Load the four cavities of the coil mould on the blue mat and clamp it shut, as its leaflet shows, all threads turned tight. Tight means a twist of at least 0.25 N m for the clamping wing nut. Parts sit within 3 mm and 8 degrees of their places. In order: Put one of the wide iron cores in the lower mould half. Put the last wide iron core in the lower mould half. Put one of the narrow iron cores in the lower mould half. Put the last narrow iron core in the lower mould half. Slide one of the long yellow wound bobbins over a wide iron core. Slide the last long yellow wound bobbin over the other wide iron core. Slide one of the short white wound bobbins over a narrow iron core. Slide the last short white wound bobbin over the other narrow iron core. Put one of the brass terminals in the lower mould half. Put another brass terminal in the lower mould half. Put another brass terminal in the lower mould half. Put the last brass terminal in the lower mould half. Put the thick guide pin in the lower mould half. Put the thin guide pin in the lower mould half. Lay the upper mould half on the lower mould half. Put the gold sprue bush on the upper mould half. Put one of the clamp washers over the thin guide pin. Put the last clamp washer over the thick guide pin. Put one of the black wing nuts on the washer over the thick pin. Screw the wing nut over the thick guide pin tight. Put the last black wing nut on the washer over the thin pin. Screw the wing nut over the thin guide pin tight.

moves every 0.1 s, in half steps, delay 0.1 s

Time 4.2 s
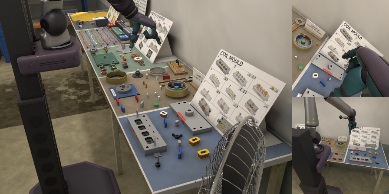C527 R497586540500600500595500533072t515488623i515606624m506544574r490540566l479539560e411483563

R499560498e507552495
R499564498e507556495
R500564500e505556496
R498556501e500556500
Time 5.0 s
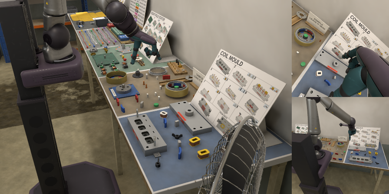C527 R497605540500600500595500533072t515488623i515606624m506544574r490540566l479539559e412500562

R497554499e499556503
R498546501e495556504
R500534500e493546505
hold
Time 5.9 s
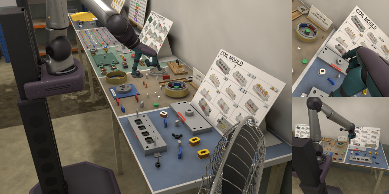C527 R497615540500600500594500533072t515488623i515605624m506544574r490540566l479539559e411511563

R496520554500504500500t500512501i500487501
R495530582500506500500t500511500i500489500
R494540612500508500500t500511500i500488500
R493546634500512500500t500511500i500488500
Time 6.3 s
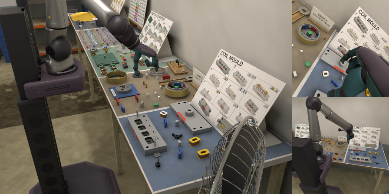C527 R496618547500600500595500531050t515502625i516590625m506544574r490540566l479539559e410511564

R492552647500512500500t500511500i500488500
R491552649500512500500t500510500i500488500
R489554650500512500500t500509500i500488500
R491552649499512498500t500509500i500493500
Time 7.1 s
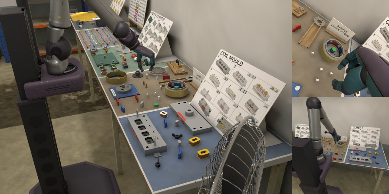C527 R495635596500600500599500517014t515525624i516565625m506544574r490540566l479539559e420513576

R492552647500512500500t501517496i502485496m500500497r500500497l500501498e571532571
R491552651502512499500t500501500i499500500m500499500r500501500l500501500e571538575
R491552651502512499500t500498501m500500501r500500501l500500501e568544580
R491552649502512499500
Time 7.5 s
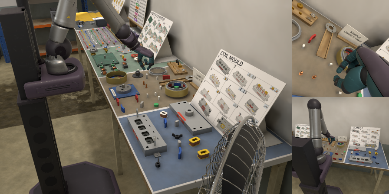C527 R494644620500600500599500511003t515533623i516559624m507543573r490540565l479540559e431518588

R490550643500512500500
R490548630500510500500
R492544606500508500500i500501500
R495540578
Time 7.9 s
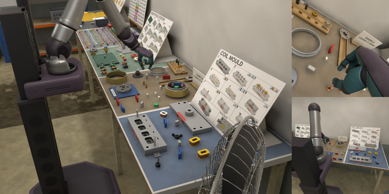C527 R493652643500600500600501504010t515529624i515564625m507544575r490540566l478539560e440527602

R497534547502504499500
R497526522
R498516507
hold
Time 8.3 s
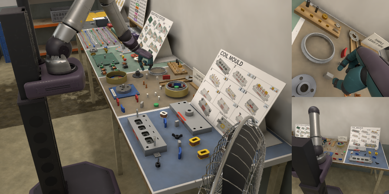C527 R493658651500600500600500502010t515529624i515564625m507544575r490540566l478539560e442531606

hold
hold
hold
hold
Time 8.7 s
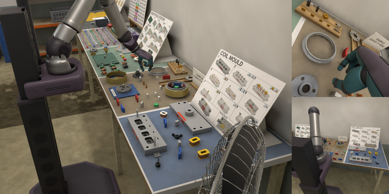C527 R493659652500600500600500502010t515529624i515564625m507544575r490540566l478539560e443532607

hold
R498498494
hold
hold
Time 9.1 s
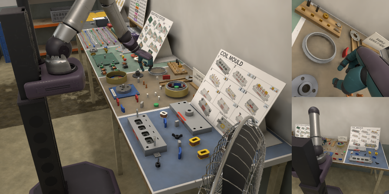C527 R493659652500600500600500502010t515529624i515564625m507544575r490540566l478539560e443532607

hold
R499488498
R500480500499494498500
R505478502499482498500
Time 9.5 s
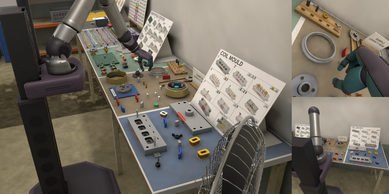C527 R493658651500600500600500502010t515529624i515564625m507544575r490540566l478539560e443532607

R513484506500464500500
R523490511500442500500
R529496515500422500500
R532496519500406500500
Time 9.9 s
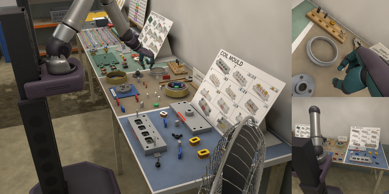C527 R496656653500600500597500524010t515529624i515564625m507544575r490540566l478539560e442530604

R534498518500398500500
R533498516500398500500
R532500514502404499500
R527502512502420499500
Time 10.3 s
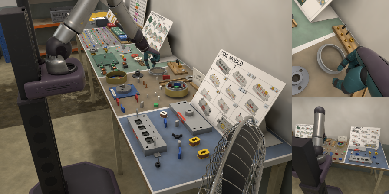C527 R502656657501600499565500576010t515529624i515564625m507544575r490540566l478539560e453533593

R522506509503440501500
R513512506503462501500
R506514504
R502512499
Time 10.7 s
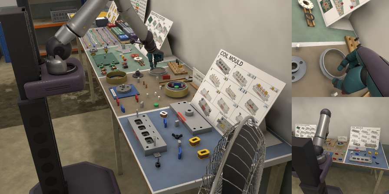C527 R505658658500600500542500591010t515529624i515564625m507544575r490540566l478539560e460539587

hold
hold
hold
hold
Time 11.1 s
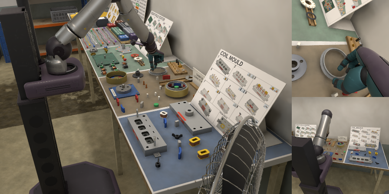C527 R505659658500600500541500591010t515529624i515564625m507544575r490540566l478539560e461540586

R497490499
R495482498500504500500
R489478491500514500500
R480482484500530500500
R467490471500550500500
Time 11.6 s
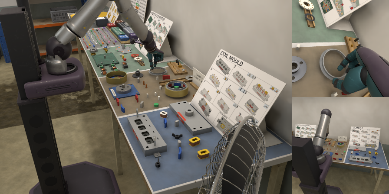C527 R503656657500600500547500588010t515529624i515564625m507544575r490540566l478539560e458537586

R455494461500570500500
R444498454500584500500e450462522
R438498450500594500500e447466531
R437500446498598501500e449472537
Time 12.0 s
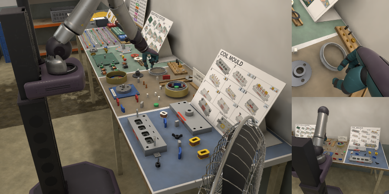C527 R497655652500600501575499566010t515529624i515564625m507544575r490540566l478539560e453532588

R436500444498598501500
R439500445497594499500
R442502450497586499500
R455506461498570501500
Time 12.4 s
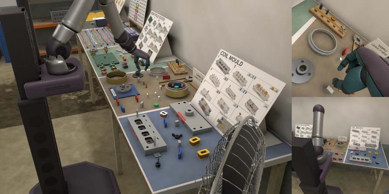C527 R486655643500600501599499512010t515529624i515564625m507544575r490540566l478539560e444527595

R467512471498550501500
R479516482498530501500
R489516491
R494512496498506501500
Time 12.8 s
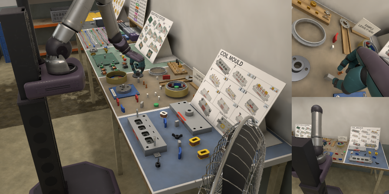C527 R482657640500600500599500490010t515529624i515564625m507544575r490540566l478539560e444528598

hold
hold
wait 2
R499506498500498500500
R500514500502496499500
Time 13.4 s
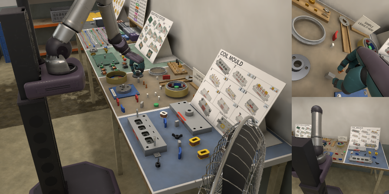C527 R481659640500600499599500488010t515529624i515564625m507544575r490540566l478539560e445529599

R500528500502494499500
R501538502502490499500
R498538501
R500530500500492500500
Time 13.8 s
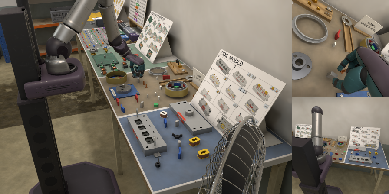C527 R481662640500600500600500491010t515529624i515564625m507544575r490540566l478539560e447532601

R499518498
R499508498
hold
hold
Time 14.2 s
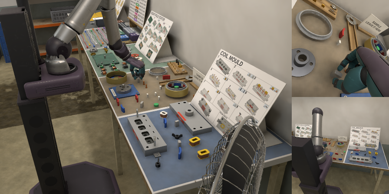C527 R481667640500600500600500494010t515529624i515564625m507544575r490540566l478539560e449535603

hold
Rt499505500i500496500
hold
Rt500505500i500496500
Rt500505500i500496500
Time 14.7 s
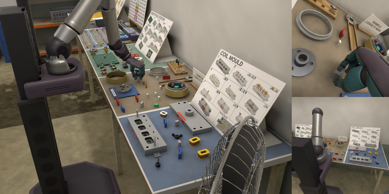C527 R481667640500600500600500494005t515533624i515561625m507544575r490540566l478539560e449535603

Rt500504500i500496500
Rt500505500i500495500
Rt501503499i501497499
Rt501509497i501491497m500500497r500500498l501500498
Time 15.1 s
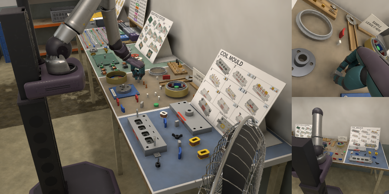C527 R481667640500600500600500494000t515536625i516559626m507544575r490540566l478539560e449535603

Rt502515494i503485494r500500497l501500497
Rt502517493i503484493m500500497r500500497
R499492498i503483493m500500497r500500497l501500497
R499482498m500500497r500500497
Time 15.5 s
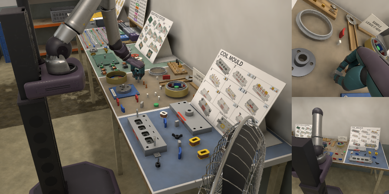C527 R481667640500600500600500494000t515538624i516557625m507544571r490540563l479539557e449535603

R499460498m500500497r500500497l501500498
R499432496m500500497r500500497l500500498
R499410490
R500400475500498500500m500500497r500501497l500500498
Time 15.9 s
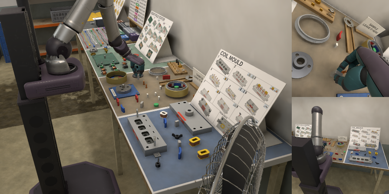C527 R482660640500600500600500494000t515538624i516557625m507544568r491540560l479539554e446531601

R500412445499494498500
R505434409497492499500m500500497l500501498
R505460375495488498500
R507480349495486498500m500501497r499501499
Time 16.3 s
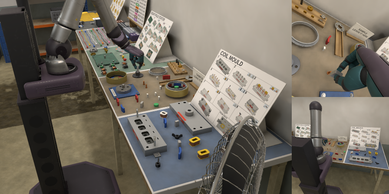C527 R482646631501600499600499498000t515538624i516557625m507544565r491541558l479540552e435520590

R507492332494486496500
R505496327493486498500l500501499
R503498327493486498500r500501499
R501500332493486498500
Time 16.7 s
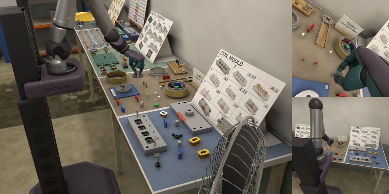C527 R483645605503600496600497506000t515538624i516557625m507545562r490541557l478541551e426515578

R501502339493486498500
R502500347493486498500
R503500355492486496500
R503498357492486496500e482504417
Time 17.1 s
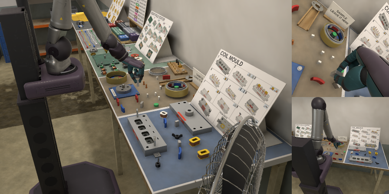C527 R484645576505600492599496514000t515538624i516557625m507545562r490542556l478541551e421513562

R503500357492486496500e481506422
R504500354493486498500e479510422
R504500354493486498500e474514412
R504500354493488498500e464522396
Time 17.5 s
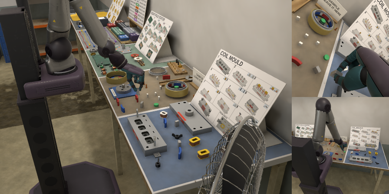C527 R485645556507599489598495521000t515538624i516557625m507545562r490542556l478541551e419514553

R502500360493488498500e452528385
R504502365493488498500e445536384
R503510380493490498500e461536406
R503520399495490498500e483536427
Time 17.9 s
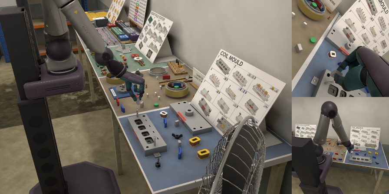C527 R485645533508599487596496528000t515538624i516557625m507545562r490542556l478541551e412518535

R501536430e508534444
R501550460e527536450
R498558482498498501500
R500556494
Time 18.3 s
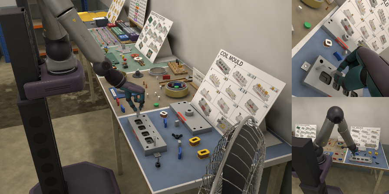C527 R485653521510599486595495531000t515538624i516557625m507545562r490542556l478541551e413526522

R497548499
R498534501
R498520501
R498510501
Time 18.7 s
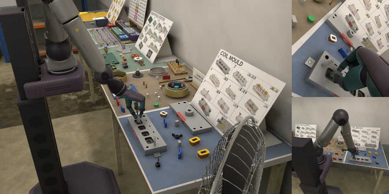C527 R485660521509598485595496531000t515538624i516557625m507545562r490542556l478541551e419529519

hold
hold
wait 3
R499498504
hold
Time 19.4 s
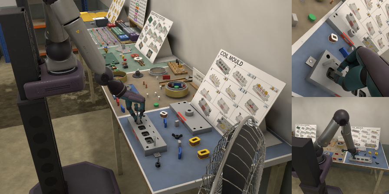C527 R485660521509598485595496531000t515538624i516557625m507545562r490542556l478541551e419530519

hold
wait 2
R499500503
R499502503
R499504503
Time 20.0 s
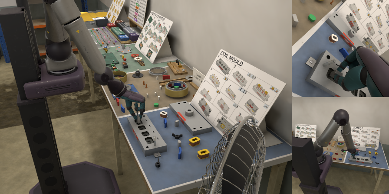C527 R485660521509598485595496531000t515538624i516557625m507545562r490542556l478541551e420529520

R499504503498500501500
R501504502
R500504500
R498504501
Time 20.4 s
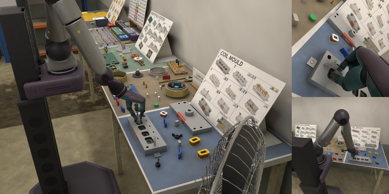C527 R485661522509598484595496531000t515538624i516557625m507545562r490542556l478541551e421530520

R496504501
hold
R499502503
R501502502501500502500
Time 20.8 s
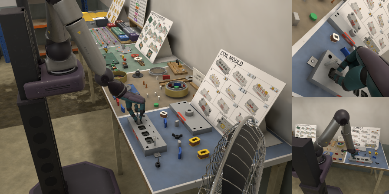C527 R485662522509598484595496531000t515538624i516557625m507545562r490542556l478541551e422530520

R501502502503500501500
R501502502508500504500
R499502498515500506500
R502500493521500505500e451532443
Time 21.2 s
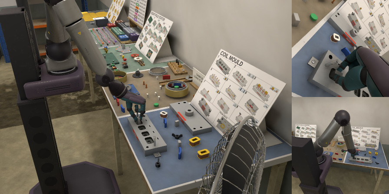C527 R485662522507599488595497531000t515538624i516557625m507545562r490542556l478541551e420532517

R504500488523502505500e467526459
R502502489522502507500e493516481
R501506496e505512490
R499508498508500506500e506510492
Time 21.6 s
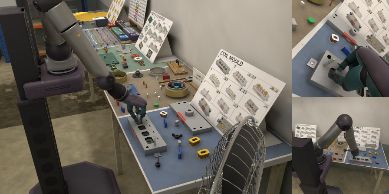C527 R486663521504600499595497530000t515538624i516557625m507545562r490542556l478541551e416535511

R498508501e502508493
R498504501e501506496
Re501504497
hold
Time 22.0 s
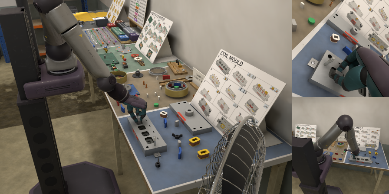C527 R486663521503600501595497530000t515538624i516557625m507545562r490542556l478541551e416536511

hold
R500500500
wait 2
R498500501
hold
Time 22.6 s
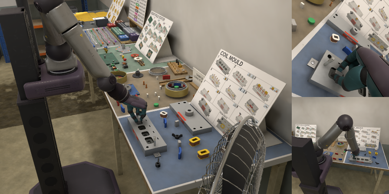C527 R486663521503600501595497530000t515538624i516557625m507545562r490542556l478541551e417536511

hold
R500500500
hold
R498498501
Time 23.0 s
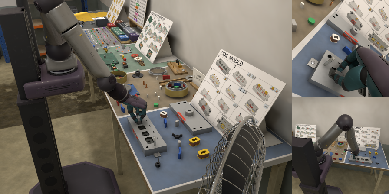C527 R486663521503600501595497530000t515538624i516557625m507545562r490542556l478541551e417535511

hold
hold
hold
hold
R501500502t501508498i501491497
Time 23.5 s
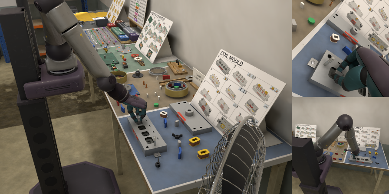C527 R486663520503600501595497530000t515538624i516557625m507545562r490542556l478541551e417535511

Rt499500500i500499500
Rt500498500i500502500
Rt500496500i499504500
R498500501t500494500i499506500m500500502r500499502l500499501
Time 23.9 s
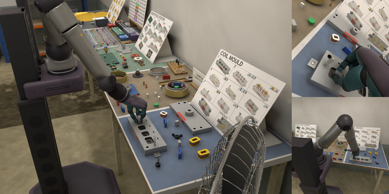C527 R486663521503600501595497530001t515536624i516559625m507545562r490542556l478541551e417535511

Rt500492500i499507500m500497504r500497503l500498505
Rt500491501i499508501m500499505r500499506
Rt501492501m499499507
R498500501t501494501i500499500r500499503l501500502
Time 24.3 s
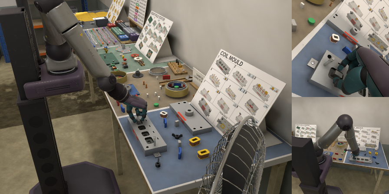C527 R486663521503600501595497530011t515529624i515567626m507544568r490540562l478539556e417535511

R498496501t501495501m500501504r500500502l501500502
R498486501t500498501m500500504r500500504l501500504
R498470501t500506499i501494498m500500502r500501502l500500502
R499450509500502500500t500512498i501491498m500500498r500501498l500501498
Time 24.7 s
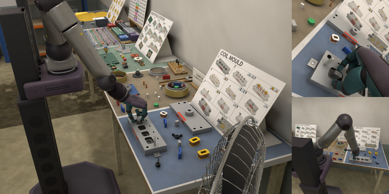C527 R486661520503600501595497530011t515527624i515564625m506543573r490540565l479539559e417533514

R501434521498506501500i501492498m500500497r500500497l501500497
R500436532496510501500t500499500i500502501m500500502r500500501l500500501
R501452540494514500500t500493502i499507502r500500502l500500502e478462546
R502472542494516502500m500500502r500500502l500500502e472482518
